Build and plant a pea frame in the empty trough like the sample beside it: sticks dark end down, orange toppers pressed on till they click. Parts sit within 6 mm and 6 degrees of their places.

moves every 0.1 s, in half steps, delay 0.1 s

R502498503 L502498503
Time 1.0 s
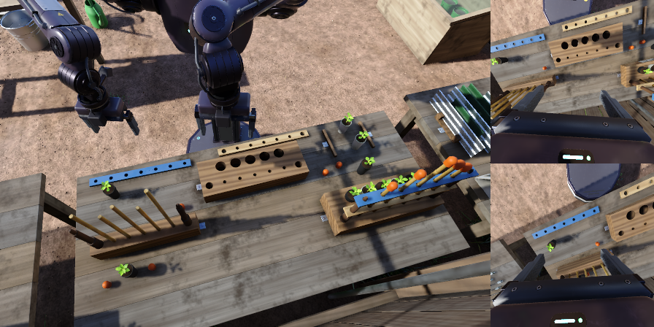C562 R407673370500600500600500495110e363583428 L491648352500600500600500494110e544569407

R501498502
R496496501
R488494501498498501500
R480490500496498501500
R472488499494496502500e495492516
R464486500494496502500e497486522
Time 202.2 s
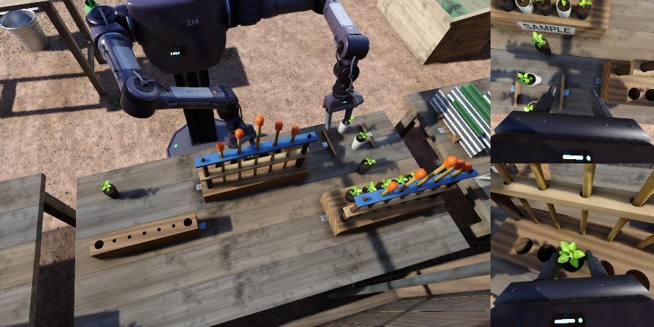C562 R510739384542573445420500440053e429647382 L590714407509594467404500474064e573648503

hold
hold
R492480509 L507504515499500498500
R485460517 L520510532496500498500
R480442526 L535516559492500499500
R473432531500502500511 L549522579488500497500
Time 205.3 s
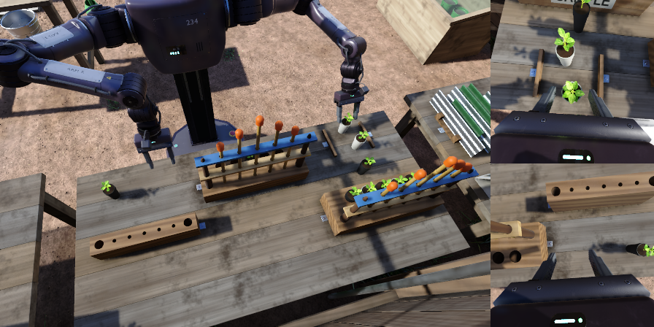C562 R431714364509594467403500474064e356622386 L613742433513587452403500474064e558663522

L501522494
L499510496
hold
hold
L497496502500498500478
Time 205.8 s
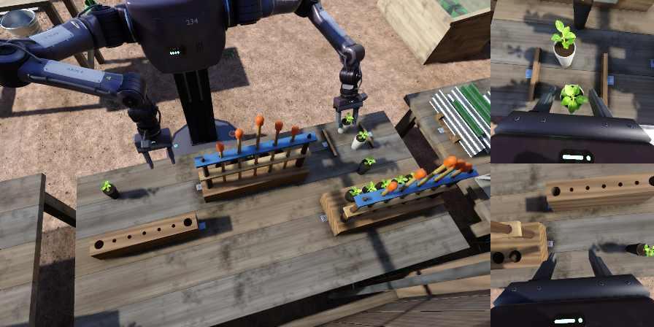C562 R431714364509594467403500474064e356622386 L613746431513587452403500474064e560663521

hold
hold
hold
hold
hold
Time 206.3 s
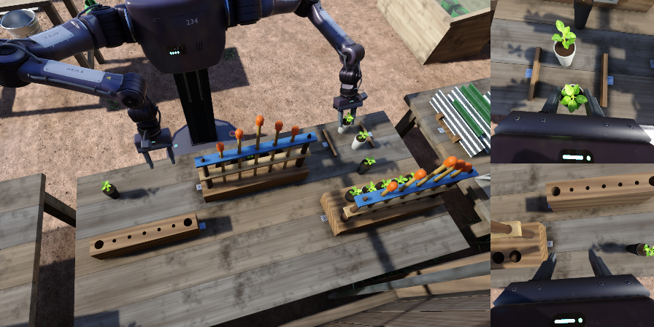C562 R431714364509594467403500474064e356622386 L613746432513587452404500473043e559663521

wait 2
L498478501
L493458501
L468448502500496500500e482504522
L443446501499492498500e469512532
L418458498499488498500e463514534
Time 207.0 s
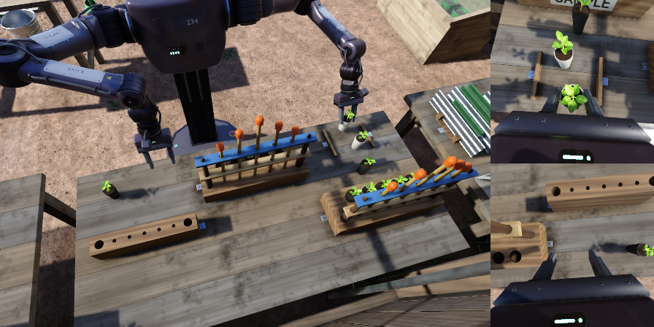C562 R431714364509594467403500474064e356622386 L609737432514587452404500471043e555664526

L400476492500486500500e465514530
L396488487500484500500e470514521
L397492484500484500500e485496514
L396494480500484500500e504480505
L394496478500484500500e514484495
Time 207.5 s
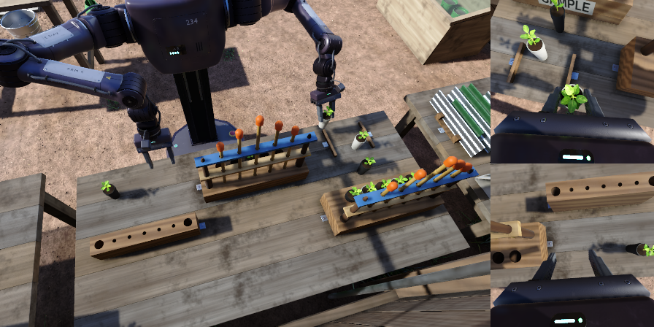C562 R431714364509594467403500474064e357622386 L582732428522586455409501458043e549664532

L398494476498482501500e521496481
L399494475500482503500e548482458
L406492474501484502500e582454426
L412494475500484500500e601434389
L423494479498486501500e591432366
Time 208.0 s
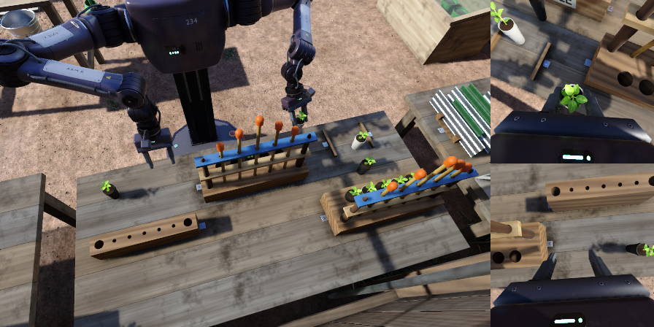C562 R431714364509594467403500474064e357622386 L555731421529587459418500443043e565655516

L439494484500490500500e574432351
L452492487500490500500e552426335
L456490486500490500500e530424320
L452492487501490502500e503438315
L447492483501490502500
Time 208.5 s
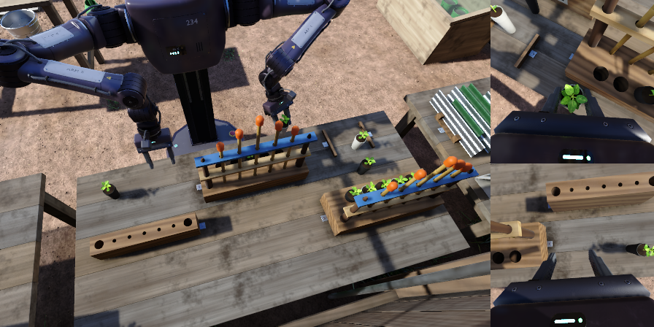C562 R431714364509594467403500474064e357622386 L540729416533587462423500436043e577636472

L445490482500490500500
L442490481498490501500
R498498501 L437488478498488501500e418472356
L429484474500486500500e388452356
L421480470500484500500e373444379
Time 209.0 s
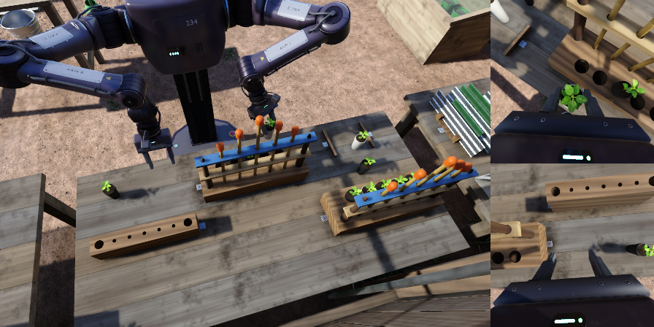C562 R431714364509594467403500474064e357622386 L524727410536587465430500428043e557626429

L415476462500484500500e367438411
L412474455500484500500e368432438
L415472447500484500500e376432464
L427474438500484500500e392436485
L442480426500486500500e419458494
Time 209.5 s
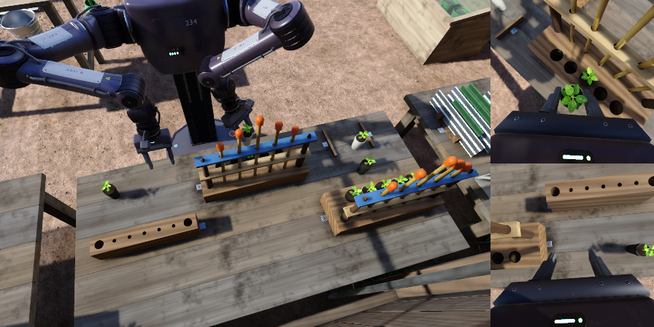C562 R431714364509594467403500474064e357622386 L502720396541586471442500418043e523609413

L460492425500488503500e451492492
L481516444500490503500
L499534466500494500500
L505534486
L503522498
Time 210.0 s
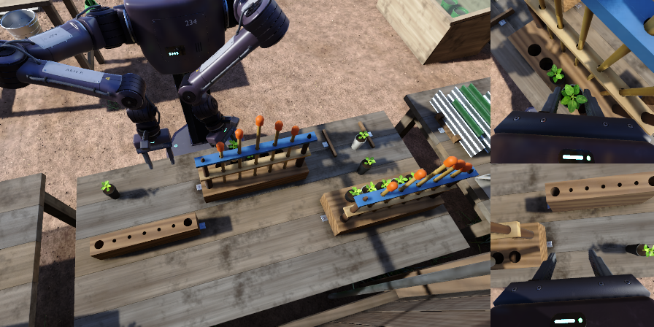C562 R431714364509594467403500474064e357622386 L494724381544587476450501413043e514612409

L502508503498500501500
hold
hold
hold
hold
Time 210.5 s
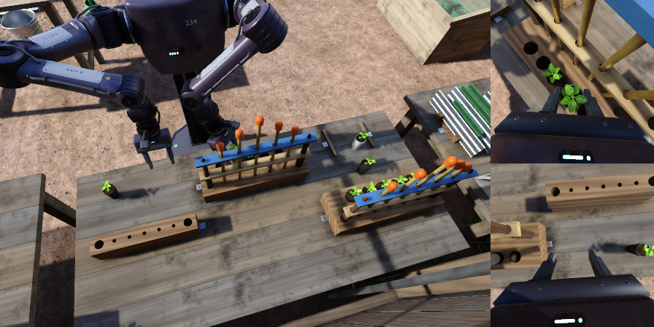C562 R431714364509594467403500474064e356622386 L495725381543587475450500413043e514613409

hold
L502500503
L505500504
hold
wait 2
L500512503498500497500
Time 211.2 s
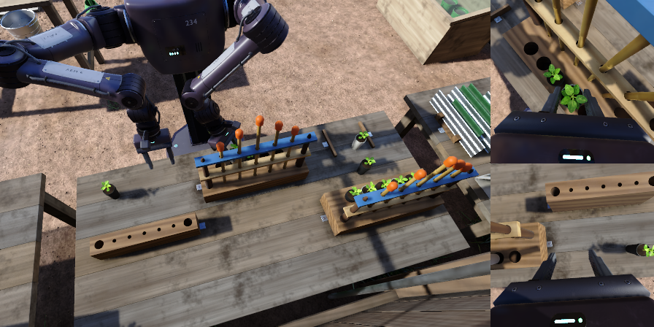C562 R431714364509594467403500474064e356622386 L495726381543587475450500413043e515613409

L500528503498500494500
L501544502
L502550503
L502546503
L502536503
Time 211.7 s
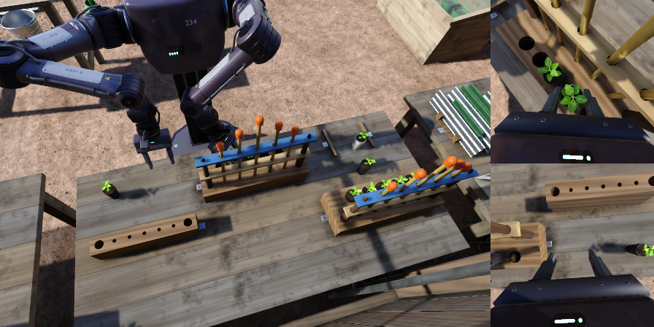C562 R431714364509594467403500474064e357622386 L495736381546585475450501413043e510622405

L501518502
hold
L500500503
hold
L500500503500500500509
hold
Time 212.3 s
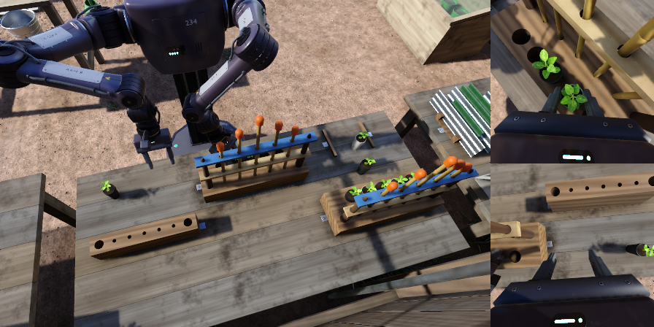C562 R431714364509594467403500474064e357622386 L495739381546585474450501413043e509624405

hold
hold
hold
hold
hold
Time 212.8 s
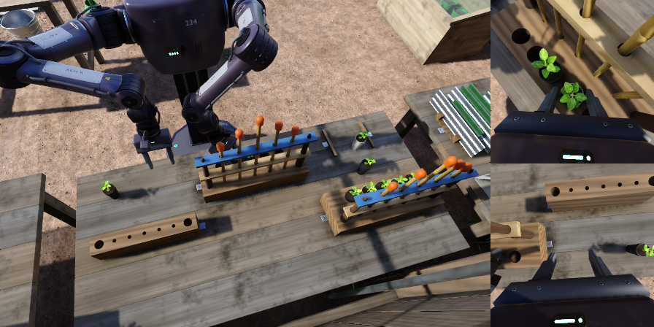C562 R431714364509594467403500474064e356622386 L495740381546585475450501413052e509624405

hold
hold
L496480505e498484504
L487458510e496470508
L481438515e501462512
L482426519500500500511e503450518
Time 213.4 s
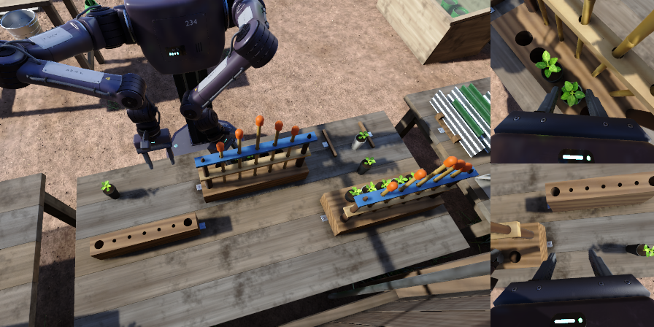C562 R431714364509594467403500474064e356622386 L493734382546585474450501413052e509618406

L509428521500504500500e508430529
L541440524499508498500e528428536
L578452528498510497500e559442540
L604462533498514497500e591456548
L616470532498516497500e613470557
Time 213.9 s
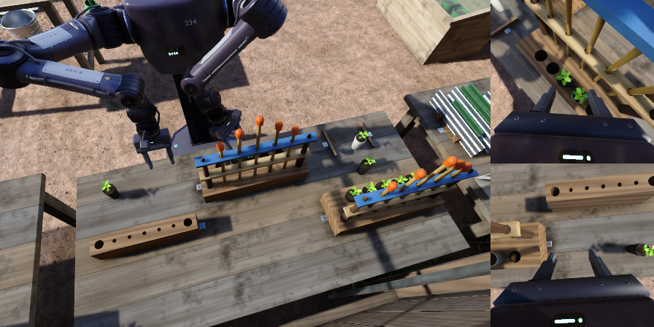C562 R431714364509594467403500474064e357622386 L503717388545584470444500417063e522601417

L614476533498518497500e614478568
L600484528498516497500e599484572
L585488525498514497500e586492575
L576490522498514497500e602518585
L566494520498512497500e618552593
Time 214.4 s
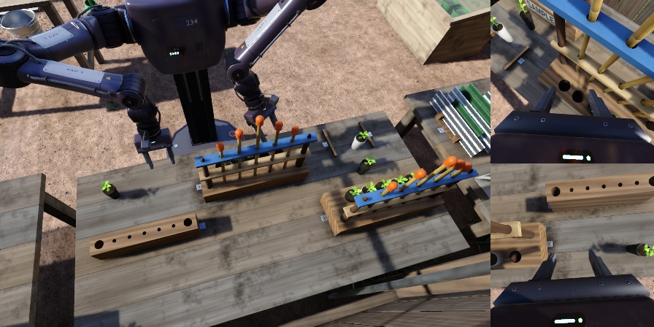C562 R431714364509594467403500474064e356622386 L531712396542582462432500427063e551599439

L562498518499510498500e615578606
L561498516499510498500e602592621
L558496516498510497500e582604631
L553498517498510497500e557612638
L551500516498510497500e531620641
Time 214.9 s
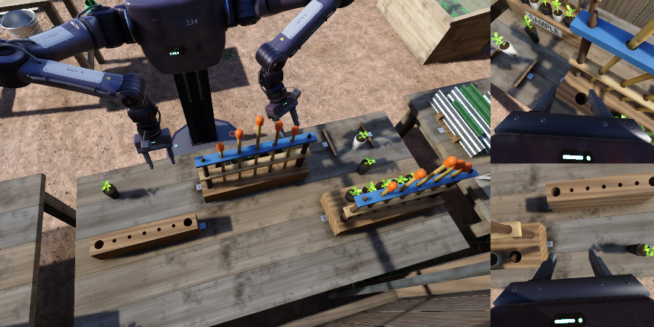C562 R431714364509594467403500474064e356622386 L548711400539581456425500434063e575625474

L548500516498510497500
L547500514499510498500e485626621
L552502515497512500500e460612617
L569506520498512497500e446588616
L580506524498514497500e440554599
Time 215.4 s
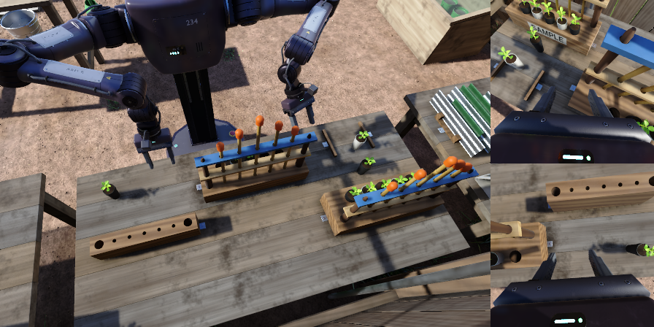C562 R431714364509594467403500474064e356622386 L563712404535580451418500442063e568657509

L591508526496518498500e438542586
L603514529495520496500e442536568
L610518528495522496500e458526543
L610522528495522496500e478512520
L610528528495520496500e495502504
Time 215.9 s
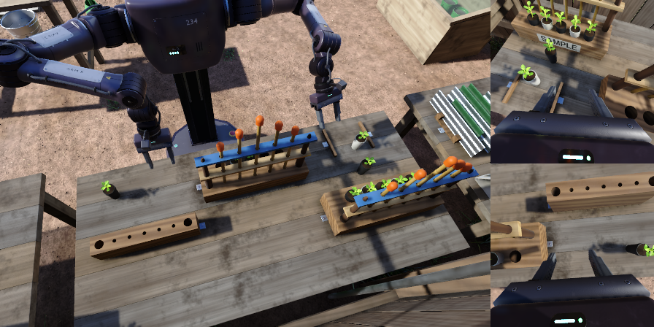C562 R431714364509594467403500474064e357622386 L591716412527577442410499457063e555665525

L608532528495518496500e509492493
L601536525498516497500e521488481
L590538521498514497500e528490471
L568532513498510497500e527492469
L541526507499506498500
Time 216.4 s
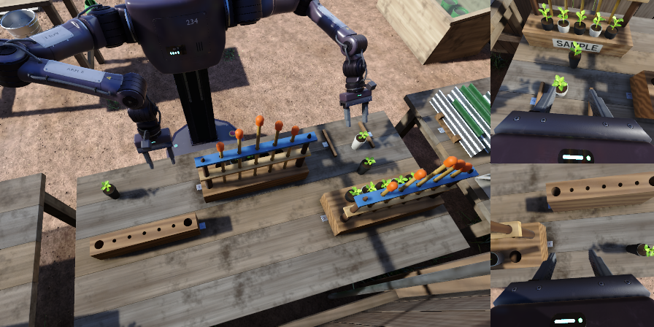C562 R431714364509594467403500474064e356622386 L619726418519574436404500472063e560663520

L520514502
L504504502
hold
L497498502
hold
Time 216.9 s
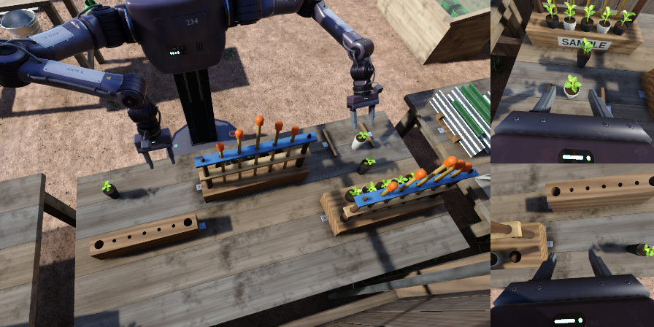C562 R431714364509594467403500474064e356622386 L623730418518574435403500474063e562662519

hold
hold
L494496499
hold
hold
L497500500
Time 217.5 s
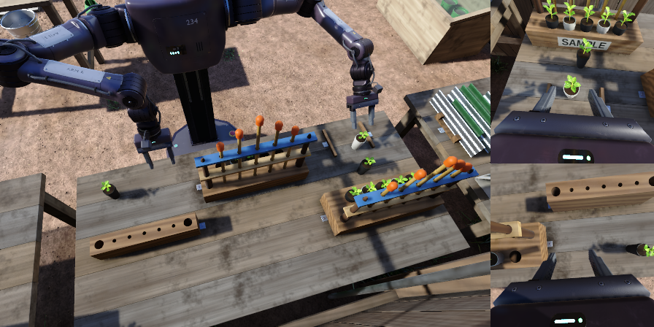C562 R431714364509594467403500474064e356622386 L623729418518574435404500474063e562662519

L499510493
L502520486
L504532479
L504540476
L504536479e523486467
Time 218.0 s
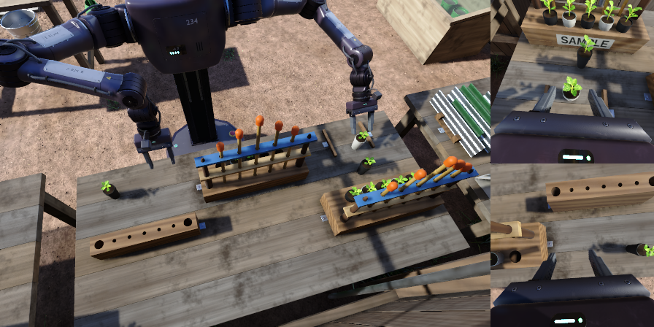C562 R431714364509594467403500474064e356622386 L624737413518574436403500474063e565661513

L507526489499498498500e527462469
L507520492e534432459
L499522488500500500500e532436450
L495522486e525462450
L495514491
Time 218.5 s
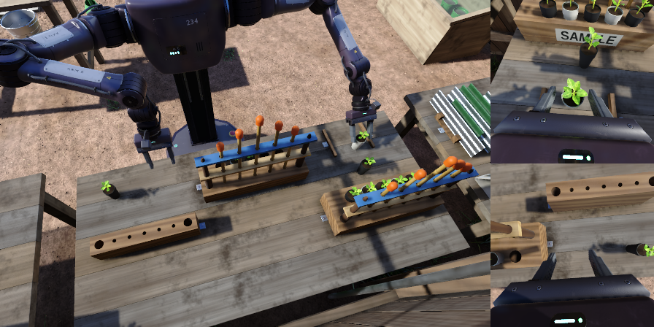C562 R431714364509594467403500474064e356622386 L625745410518574436404500473063e573648503

hold
hold
L498496504500500500479
hold
L497498500
